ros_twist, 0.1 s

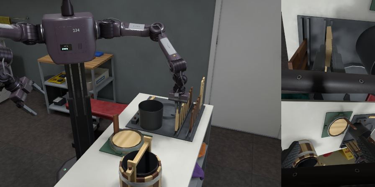R 538 -185 1215, -19 53 -82, -86 32 40, 110. L 445 554 994, 0 0 -100, -62 -79 0, 9. Base. Camera 1660 -6 1778, -86 24 -45, 27 96 -1

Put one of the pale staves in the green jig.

right_twist: {linear: {x: 0.000, y: 0.000, z: 0.000}, angular: {x: 0.00, y: 0.00, z: 0.00}}
right_gripper: {position: 0.110}
left_twist: {linear: {x: 0.016, y: -0.243, z: 0.086}, angular: {x: 0.00, y: 0.00, z: 0.00}}
left_gripper: {position: 0.000}
cmd_vel: {linear: {x: 0.000, y: 0.000}, angular: {z: 0.00}}
